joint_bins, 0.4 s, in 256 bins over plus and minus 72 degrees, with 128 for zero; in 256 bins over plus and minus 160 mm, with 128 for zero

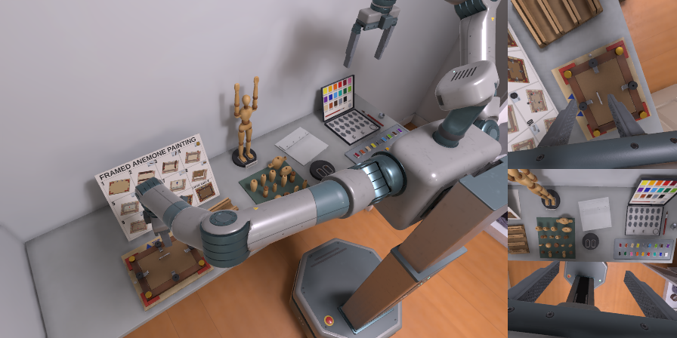R joints 138 18 -93 94 -43 99 -102, 442 -22 601, 0 0 -100, 0 -100 0, 128. L joints 28 102 -54 86 103 -66 -113, 349 775 150, -1 0 -100, -99 14 0, 60. Torso joints 690. Base. Camera -229 780 1132, 56 -33 -76, -46 -89 5

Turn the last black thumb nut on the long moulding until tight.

done
